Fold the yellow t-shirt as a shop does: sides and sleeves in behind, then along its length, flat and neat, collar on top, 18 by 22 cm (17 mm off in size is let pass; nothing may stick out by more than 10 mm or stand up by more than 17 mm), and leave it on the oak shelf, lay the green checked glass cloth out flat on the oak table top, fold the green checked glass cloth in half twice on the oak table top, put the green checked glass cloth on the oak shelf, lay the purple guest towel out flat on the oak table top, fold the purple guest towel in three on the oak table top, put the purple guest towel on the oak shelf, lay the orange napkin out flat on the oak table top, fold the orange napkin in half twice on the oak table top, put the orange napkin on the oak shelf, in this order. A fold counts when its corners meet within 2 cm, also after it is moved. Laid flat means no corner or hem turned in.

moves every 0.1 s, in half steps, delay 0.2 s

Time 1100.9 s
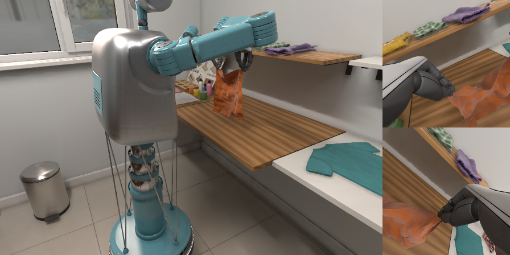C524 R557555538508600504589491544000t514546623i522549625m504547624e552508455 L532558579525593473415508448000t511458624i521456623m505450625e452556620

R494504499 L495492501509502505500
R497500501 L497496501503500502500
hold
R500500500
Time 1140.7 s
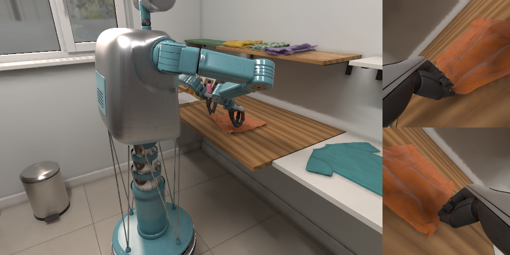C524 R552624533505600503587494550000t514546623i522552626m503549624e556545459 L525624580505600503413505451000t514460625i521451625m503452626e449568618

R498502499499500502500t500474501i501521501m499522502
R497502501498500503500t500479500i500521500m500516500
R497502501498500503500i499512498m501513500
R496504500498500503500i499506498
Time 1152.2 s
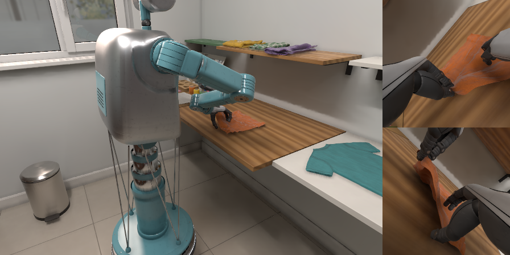C524 R536628549529594516582466547063t515508624i521586626m504586625e546562479 L530613580505600502405505469000t514460625i522451625m504452626e450560622

R523500513
R521500512
R517500510
R512500507
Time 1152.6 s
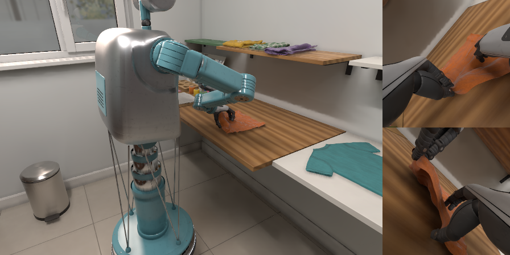C524 R541628552530594517581466547063t515508624i521586626m504586625e546562479 L530613580505600502405505469000t514460625i522451625m504452626e450560622

R507500504
hold
hold
hold
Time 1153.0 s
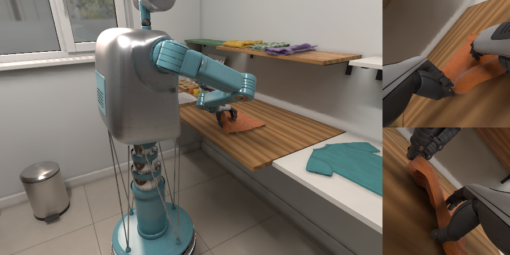C524 R544628554530594517581466547063t515508624i521586626m504586625e546561479 L530613580505600502405505469000t514460625i522451625m504452626e450560622

R499502493501500498500t500507500i500496500m500495500
R501502487502500497500
R501502482502500497500m500495500e505500491
R498502483503500495500t500504500i500496500m500495500e504498493
R500502484503500495500i500496500
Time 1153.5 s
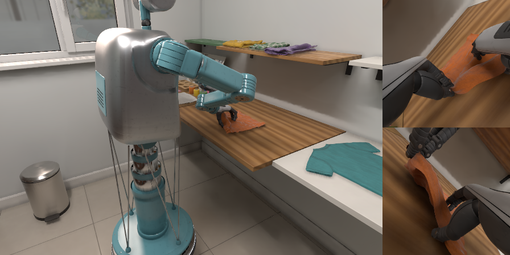C524 R544629552531593518581464546055t515512624i521583626m504582625e546562478 L530613580505600502405505469000t514460625i522451625m504452626e450560622

R500502484502500497500t500499500i500500499m500499500
R502502485502500497500t500506499i500496499m500498499
R503500486503500495500t500501500i500498500m500499500
R505500487503500495500t500505500i500496500m500498500
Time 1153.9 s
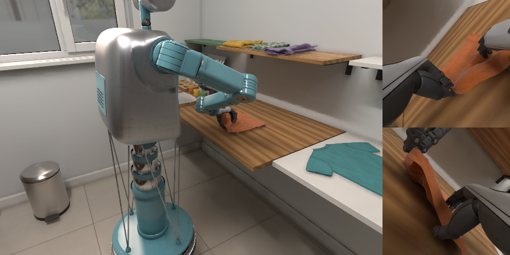C524 R544629549534592519580461546048t515516624i521579626m504578625e547562476 L530613580505600502405505469000t514460625i522451625m504452626e450560622

R505500487503500495500t500498500i500500501m501500500
R505500487503500495500t500498500m500501500
R505500487502500497500i500501500m500501500
R505500487502500497500
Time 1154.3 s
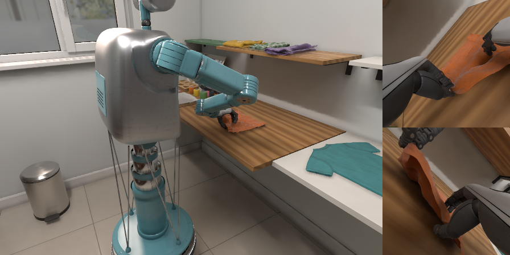C524 R545629546538590521578457545042t515519624i521576625m504577625e547562473 L530613580505600502405505469000t514460625i522451625m504452626e450560622

R505500487503500495500
hold
hold
R500500500
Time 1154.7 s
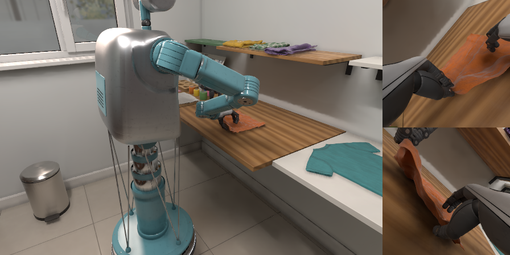C524 R547629543540588523577453544046t515516624i521577625m504577625e548563471 L530613580505600502405505469000t514460625i522451625m504452626e450560622

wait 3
R501500494t500503500i500497500m500497500
R503502486499500502500t500504500m500499500
R506502485t501513499i500492499m500496499e508492491
R510502487499500502500t500502500i500498500m500499500e508490493
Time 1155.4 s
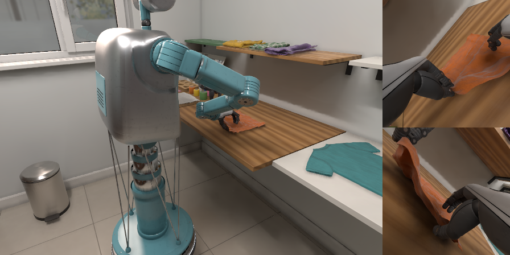C524 R547629542541588523577453544043t515518624i521576625m504576625e548563470 L530613580505600502405505469000t514460625i522451625m504452626e450560622

R510500487t500498500i500501500
R510498487499500502500
R509500489
R509500489499500502500
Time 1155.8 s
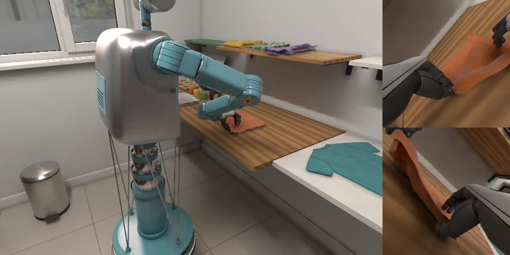C524 R549629539540589523577454544038t515521624i521573625m504575625e549561468 L530613580505600502405505469000t514460625i522451625m504452626e451560622

R510500487
R509500489499500502500
R506500494
R502500497
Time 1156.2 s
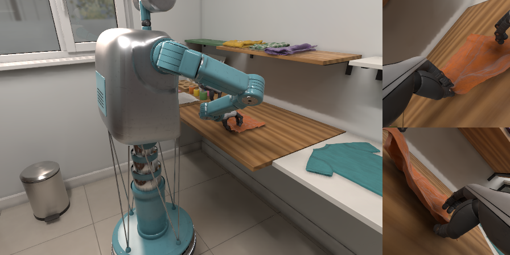C524 R551629537539590522578455545040t515519624i521574625m504575625e550560465 L530613580505600502405505469000t514460625i522451625m504452626e451560622

hold
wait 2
R499500502499500502500t500502500i500498500m500497500
R497502501498500503500t500504500i500495500m500495500
R498502499497500505500
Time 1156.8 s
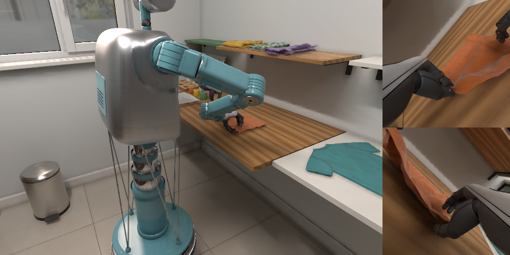C524 R551629536538590522578456545040t515519624i521574625m504575625e551560464 L530613580505600502405505469000t514460625i522451625m504452626e451560622

R499502497497500505500t500503500i500495500m500495500
R498502499497500505500t500503500i500496500m500495500
R498502499497500505500i500496500m500495500
R498502499497500505500t500503500i500495500m500495500
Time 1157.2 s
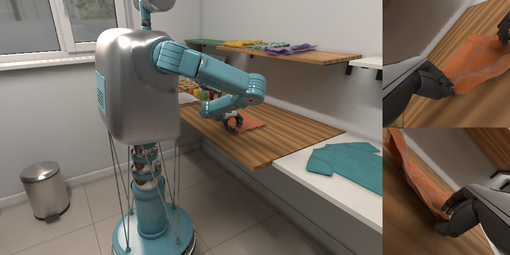C524 R550630535535592520579460546030t516523624i521569625m504569625e551559463 L530613580505600502405505469000t514460625i522451625m504452626e451560622

R498502499498500503500t499503500i500495500m500495500
R497504498498500503500t499503500i500495500m500495500
R497504498497500505500t500503500i500495500m500495500
R498502499497500505500t500504500i500495500m500495500
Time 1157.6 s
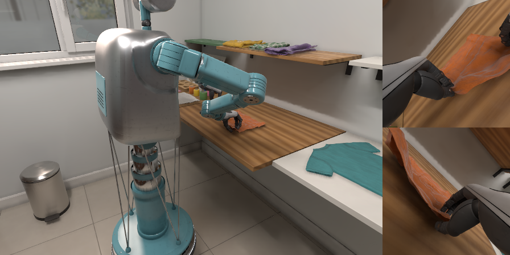C524 R550630535532593518581463546021t515526624i521563625m504562625e551559463 L530613580505600502405505469000t514460625i522451625m504452626e451560622

R498500499497500505500t500504500i500495500m500495500e502490504
R497502498497500505500t500504500i500495500m500495500
R497502498498500503500t500504500i500495500m500495500
Rt500504500i500495500m500495500
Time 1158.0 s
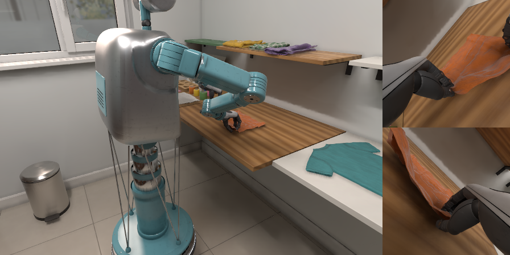C524 R549631535528595516582467547011t515531624i521557625m504556625e552558463 L530613580505600502405505469000t514460625i522451625m504452626e451560622

Rt500504501i500494500m500495500
Rt500504500i500494499m500495500
Rt500505500i500495499m500495500
Rt500506500
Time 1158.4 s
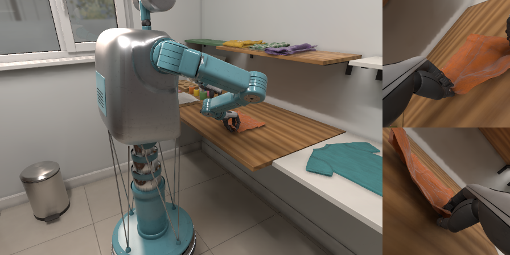C524 R549631535527595516582469547001t515535625i521551626m504550626e552557463 L530613580505600502405505469000t514460625i522451625m504452626e450560622

Rt500507500
Rt501510497i499494498m500496498
Rt502525490i498483493m501491495
Rt505537481i497475487m502486492
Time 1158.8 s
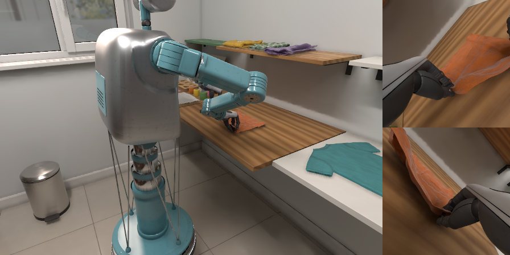C524 R549631535527595516582469547000t515536626i521550626m504548627e552557463 L530613580505600502405505469000t514460625i522451625m504452626e451560622

Rt505540478i496473485m502486491
hold
Ri496473485
Rt504534481
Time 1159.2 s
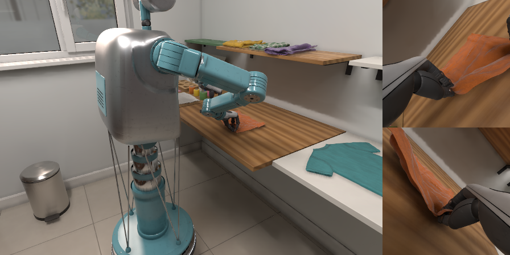C524 R549631535527595516582468547000t515542624i522550625m504545625e552557463 L530613580505600502405505469000t514460625i522451625m504452626e451560622

R498500499499500502500
hold
hold
hold
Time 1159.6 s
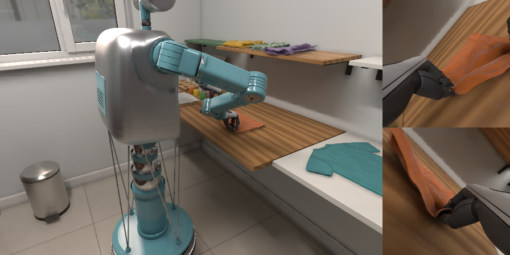C524 R548631535527595515583469547000t516544623i522550626m504546625e552557463 L530613580505600502405505469000t514460625i522451625m504452626e451560622

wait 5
R502496501499500502500
R504492500498500503500 L502498501
R507482499495502509500 L505498503500496500500
R509472500492502514500 L507496504499494502500
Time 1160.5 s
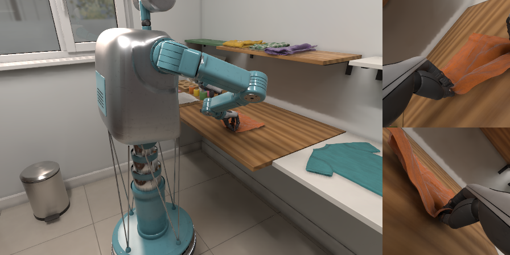C524 R549630535526595515583470548000t516544623i522551626m504546625e552557463 L530613580505600502405505469000t514460625i522451625m504452626e451560622

R511464504490502517500 L508496507499492502500
R517462507489502519500 L510494510499490502500
R523462508489504519500e513454498 L515494511498490503500
R526466510490504517500e511454501 L516494512498490503500
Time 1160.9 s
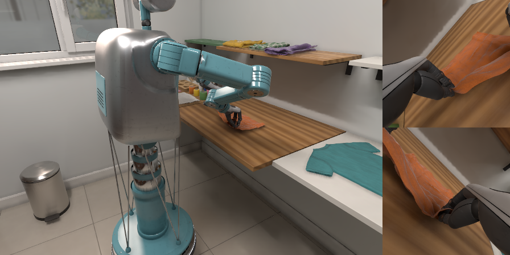C524 R551624535516598509586482548000t516544623i522551626m504546625e554551461 L531612581504600501407504465000t514460625i522451625m504452626e452560622

R528470511491504516500 L516494512498490503500
R525474512492504514500 L516494512499490502500t506459477
R518482508497502510500 L512496507501492503500
R510490506499502506500 L507498504
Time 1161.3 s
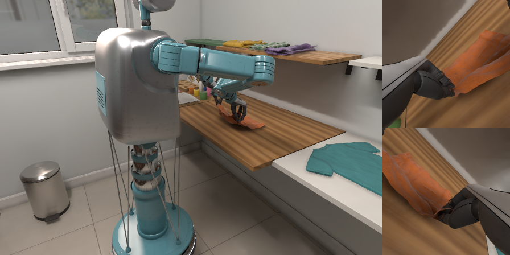C524 R556617537504600502589496546000t516544623i522551626m504546625e556542461 L535611583501600500409501458000t514460625i522451625m504452626e455559620

hold
R502498501
hold
hold
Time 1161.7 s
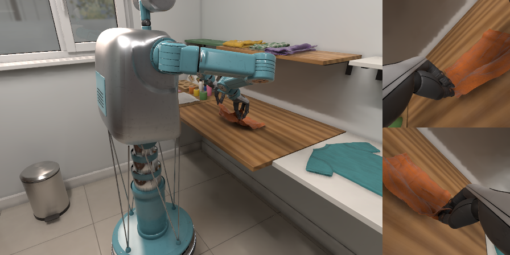C524 R557615538500600500589500545000t516544623i522551626m504546625e557540461 L536611584500600500411500455000t514460625i522451625m504452626e456559620

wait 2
B509500500
B523500501
B533500501
B532500501
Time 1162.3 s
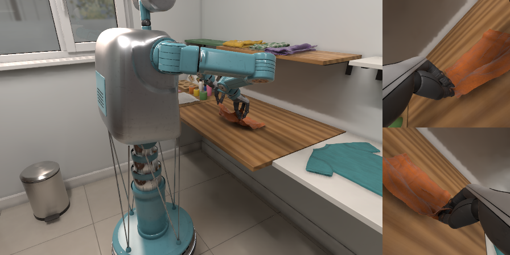C524 R558615538500600501589499545000t516544623i522551626m504546625e558540462 L536610585501600501411501455000t514460625i522451625m504452626e457559620

B520500501
R495496497
hold
hold
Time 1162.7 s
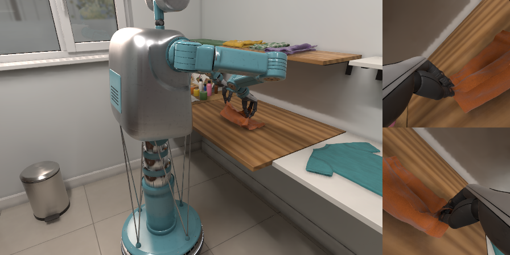C524 R570616545500600500589500545000t516544623i522551626m504546625e569540468 L548611592500600500411500455000t514460625i522451625m504452626e468559627

hold
hold
hold
hold
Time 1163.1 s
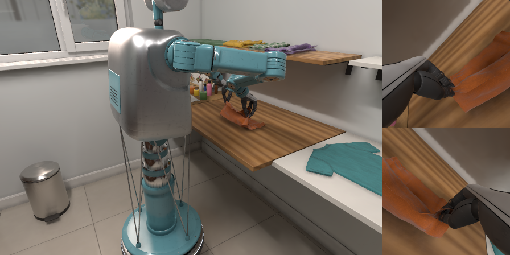C524 R569616545500600500589500545000t516544623i522551626m504546625e568540468 L547611591500600501411501455000t514460625i522451625m504452626e467559626

hold
R502500501499500502500 L502500501499500502500
R502500501497500505500 L502500501498500503500
R503502502495500509500 L505502503495500509500
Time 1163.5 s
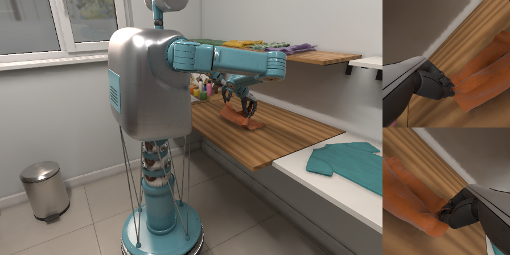C524 R569615545500600500589500545000t516544623i522551626m504546625e568540468 L547611591500600501411501455000t514460625i522451625m504452626e467559626

R508504502492500514500 L509504505494500515500
R511504504492500518500 L512506507492500518500
R511504504490500522500 L512506507488500521500
R511504504490500522500 L512506507488500521500
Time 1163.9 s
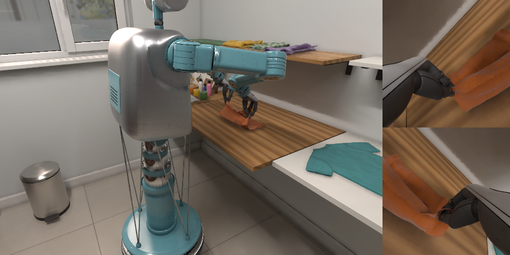C524 R570616545494600497589507545000t516544623i522551626m504546625e568539469 L548611592494600497411493455000t514460625i522451625m504452626e469558626

R511504504488500521500 L514506508490500522500
R511504504487500523500 L514506508490500522500
R511504504489500524500 L514506508489500524500
R511506504490500522500 L514506508487500523500
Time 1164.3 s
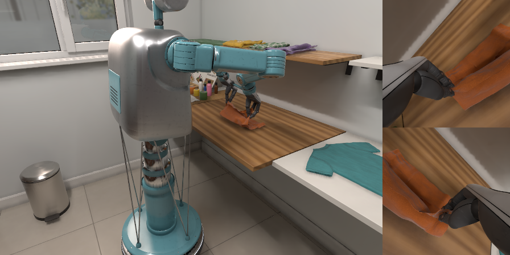C524 R571617546478597489586524544000t516544623i522551626m504546625e568538471 L550613593478597489413476456000t514460625i522451625m504452626e475557623

R511506504490500522500 L514506508488500521500
R511506504488500521500 L511508509490500522500
R511506504488500521500 L511508509490500522500
R511506504489500519500e491506532 L512506507492500518500
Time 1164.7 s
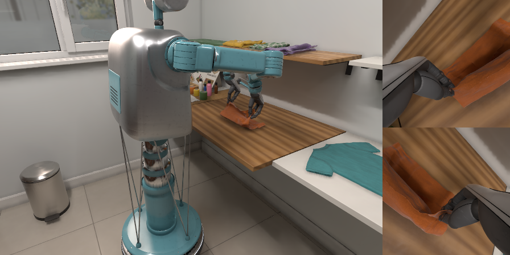C524 R573618546462591481581542541000t516544623i522551626m504546625e568540475 L552614594462591481419458459000t514459625i522451625m504452626e481555618

R508504502493500517500e493504528 L510504506494500515500
R503502502496500511500 L505504503494500510500
R502502501497500505500 L502502501497500505500
hold
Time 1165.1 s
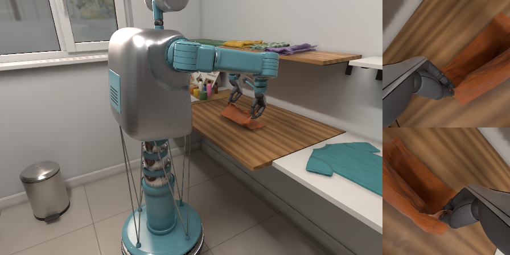C524 R575618547450583475574556538000t516544623i522551626m504546625e566541481 L554615596450583475426444463000t514459625i522450625m504451626e489554612

hold
hold
R503502499 L502502501
R503502502 L503506502
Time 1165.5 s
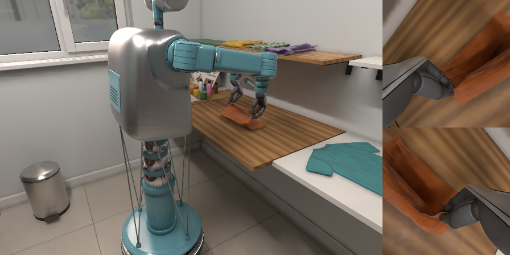C524 R575619547448581474572558537000t516545623i522551626m504546625e565542483 L554615596448581474427442464000t514459625i522450625m504451626e490553610

R507506504 L507510504502500497500
R509510505501500498500 L510512506504500493500
R512512507503500495500 L514514508505500491500
R514514508503500495500 L517516507505500491500
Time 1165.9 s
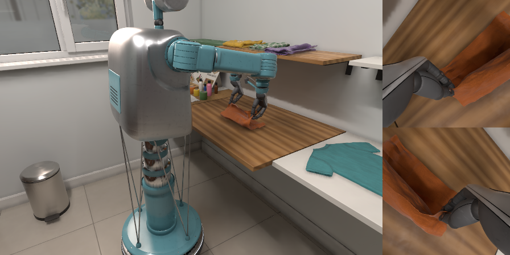C524 R576620547448581474573558537000t516545623i522551626m504546625e565542483 L556616597449582475426443463000t514459625i522450625m504451626e490554610

R515514506503500495500 L517518507504500489500
R513514505503500495500 L517520507504500489500
R510516506501500494500 L514520508506500490500
R510516506501500494500 L513520505506500490500
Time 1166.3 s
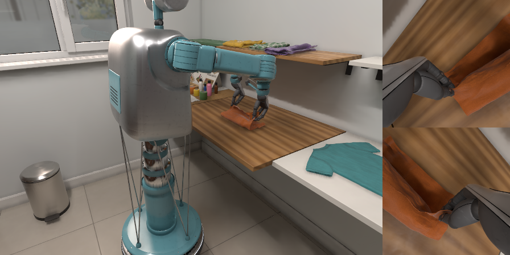C524 R579623549451584476575554538000t516544623i522551626m504546625e564544485 L559620598456587478423450461000t514459625i522451625m504452626e490555609

R510516506504500493500 L510522506505500491500
R510516503504500493500 L510522506503500490500
R508514502503500495500 L511520504503500490500
R507512504502500497500 L509518505505500491500
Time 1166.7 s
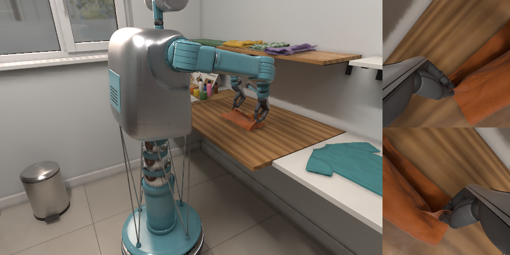C524 R582626550455587477577550539000t516544623i522551626m504546625e563546486 L562625600461590481419457459000t514459625i522451625m504452626e489557608

R505510503502500497500 L505514503
L502508501502500497500
hold
R500500500
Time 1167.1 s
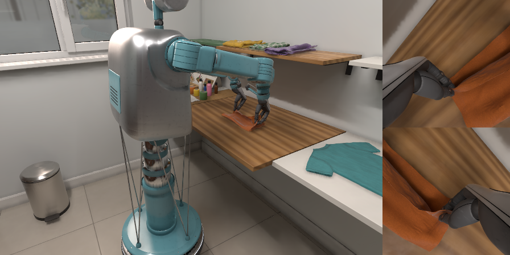C524 R583629551458588479578547540000t516544623i522551626m504546625e563547486 L564628601466593483417462459000t514459625i522451625m504452626e489559608

hold
hold
R500500500501500498500
R500500500502500497500 L502500501501500498500
R503502499503502495500 L502502501502500497500
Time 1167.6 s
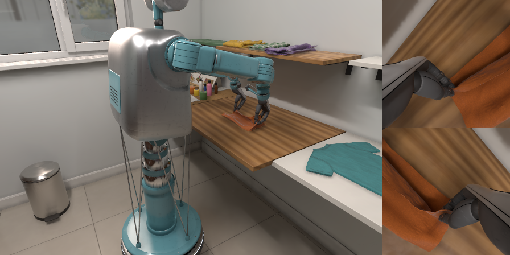C524 R583629551458588479579547540000t516544623i522551626m504546625e563547486 L564629601467593483417463458000t514459625i522451625m504452626e488559608

R502502501503502490500 L500502500504500493500e493498512
R500502500505500487500 L500502500503500490500
R499502502508500486500 L501502503503500490500
R500504500507500488500 L502504501505500491500
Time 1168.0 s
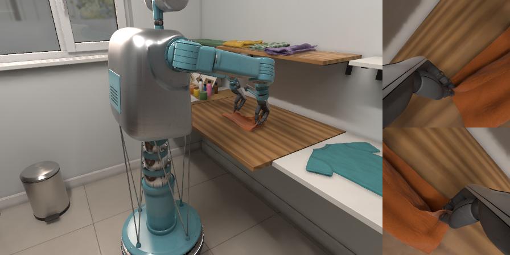C524 R584629551463591481581541541000t516544623i522551626m504546625e564547485 L564629601470594485416467458000t514459625i522451625m504452626e488559609

R500502500506500490500 L500504500504500493500
R500502500504500493500 L500502500503500495500
R500502500502500497500 L500502500502500497500
hold
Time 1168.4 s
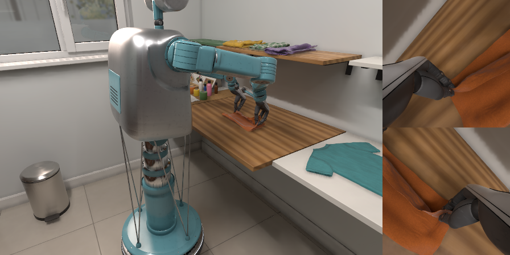C524 R584630551471595486585532543000t516544623i522551626m504546625e565546482 L564630601476596488414473457000t514460625i522451625m504452626e485560611

R500500500
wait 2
R503500502502500492500t504528484i496475487m501491494e502492501 L503500502503500495500t506463481i496523488m501512493
R506500501506500485500t501512494i498490495m500502498e504490493 L505500503506500490500t503482491i498508495m501500496
R503498502511500481500t500491500i500507499m500517501 L504500505506500485500t501504498i499490500m500488499
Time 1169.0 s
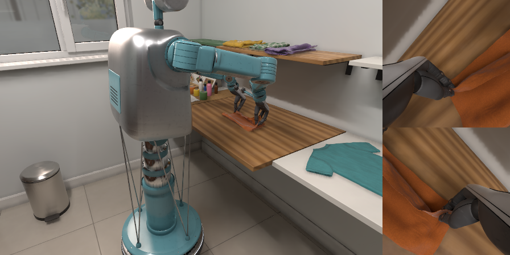C524 R584630551472595486585531543000t516544623i522551626m504546625e565546481 L565630601477597488414474457000t514460625i522451625m504452626e485561612

R502498501512500479500t499484502i499513500m499515501 L502500504507500483500t501512500i499484501m499484500
R503496502510500478500t500482502i499514499m500516500 L503498502509500484500t502514500i500483500m499485500
R505496503509500480500m500508500 L505498503509500484500i500490500m500492500
R509496505509500484500t500496500i500504500m500504500 L505498503507500483500t500504500i500497500m500498500
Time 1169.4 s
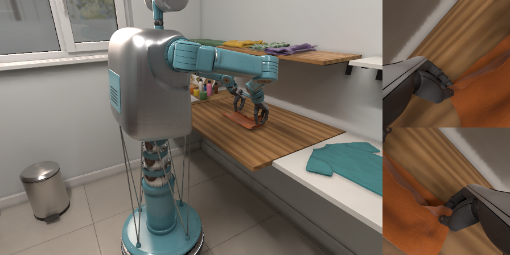C524 R585630552485599492588517544004t515538623i522557625m504559626e566545479 L566630602486599493412485456005t514462624i521443625m504442625e482562614

R512496507508500486500i500500501 L506500501506500485500i500501500
R515496506507500488500t500501500i500499500m500499500 L508498502507500488500
R515498506505500487500t500501500 L509498505507500488500
R515500506504500489500 L509500505504500489500
